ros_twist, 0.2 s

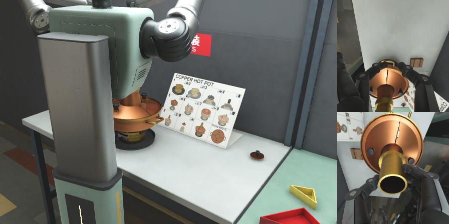R 363 84 355, -1 13 -99, -100 1 1, 53, tips 0 -36 144, 23 28 146, 0 34 147, -23 25 145. L 461 329 324, 1 0 -100, 96 -29 1, 21, tips 0 20 145, 23 -102 129, 0 -19 146, -23 -103 129. Base. Camera -834 -577 748, 85 33 -40, 37 -93 1

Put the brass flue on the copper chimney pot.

right_twist: {linear: {x: 0.001, y: 0.000, z: -0.032}, angular: {x: 0.00, y: 0.00, z: 0.00}}
right_gripper: {position: 0.038}
right_thumb: {thumb_x: 0.000, thumb_y: 0.000, thumb_z: 0.000}
right_index: {index_x: 0.000, index_y: 0.000, index_z: 0.000}
right_middle: {middle_x: 0.000, middle_y: 0.000, middle_z: 0.000}
right_ring: {ring_x: 0.000, ring_y: 0.000, ring_z: 0.000}
left_twist: {linear: {x: 0.000, y: 0.000, z: 0.000}, angular: {x: 0.00, y: 0.00, z: 0.00}}
left_gripper: {position: 0.022}
left_thumb: {thumb_x: 0.000, thumb_y: 0.000, thumb_z: 0.000}
left_index: {index_x: 0.000, index_y: 0.000, index_z: 0.000}
left_middle: {middle_x: 0.000, middle_y: 0.000, middle_z: 0.000}
left_ring: {ring_x: 0.000, ring_y: 0.000, ring_z: 0.000}
cmd_vel: {linear: {x: 0.000, y: 0.000}, angular: {z: 0.00}}
